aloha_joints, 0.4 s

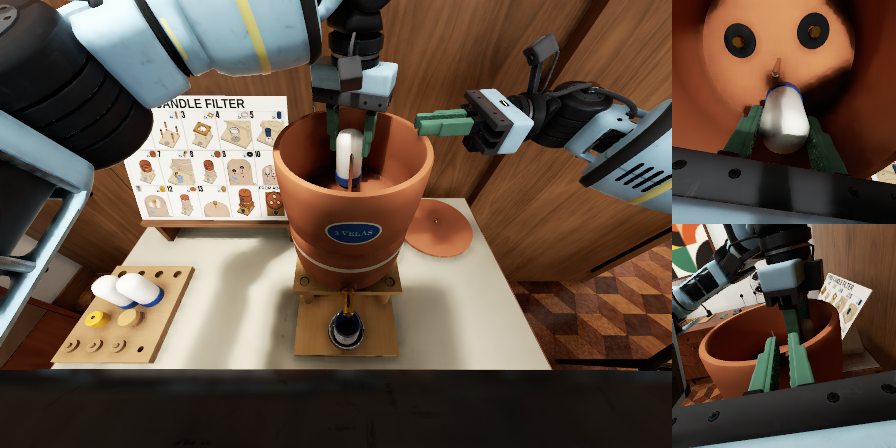R joints 108 57 -80 97 -10 52 -81, 511 -136 387, -2 100 -5, 100 2 0, 12. L joints 130 2 -85 64 103 -102 -136, 532 -24 339, -1 0 -100, 34 94 0, 48. Torso joints 432. Base. Head 0 51. Camera 176 0 557, 63 0 -78, 0 -100 0
[2.263, 0.030, -1.489, 1.114, 1.792, -1.777, -2.370, 0.43, 1.884, 0.996, -1.397, 1.694, -0.183, 0.914, -1.415, 0.10, 0.432, 0.000, 0.000, 0.000, 0.002, 0.887]

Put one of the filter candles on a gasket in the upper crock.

[2.245, 0.029, -1.453, 1.115, 1.762, -1.803, -2.786, 0.57, 1.889, 0.997, -1.404, 1.694, -0.192, 0.916, -1.407, 0.10, 0.431, 0.000, 0.000, 0.000, 0.002, 0.888]
